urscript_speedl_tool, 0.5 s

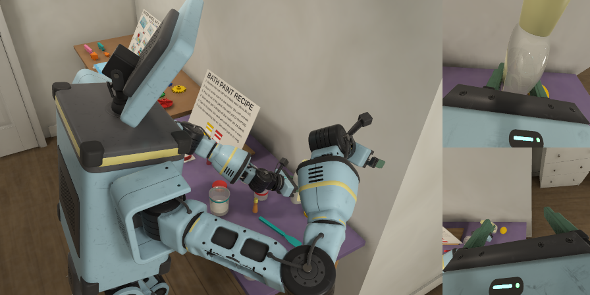R 371 640 814, 62 57 54, 66 -1 -75, 110. L 328 1043 1126, 87 38 31, 33 0 -94, 46. Base. Camera 1127, 0 61 79, 100 0 0

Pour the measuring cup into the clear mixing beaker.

speedl(in_tool([0.000, 0.000, 0.000, 0.00, 0.00, 0.00]), a=5) # right
rq_move(0) # right
speedl(in_tool([0.050, 0.002, -0.019, 0.00, 0.00, 0.00]), a=5) # left
rq_move(155) # left
set_base([0.000, 0.000, 0.000])
